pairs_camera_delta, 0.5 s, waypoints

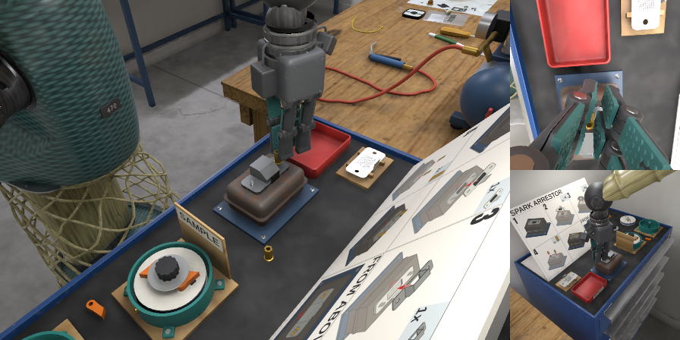R 52 -42 558, 6 75 66, 46 57 -68, 9. Camera 438, -5 -74 -67

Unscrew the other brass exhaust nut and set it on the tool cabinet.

position x=-11 y=-5 z=+7 rotation rx=-2.1 ry=-29.7 rz=-27.1 grip=+15
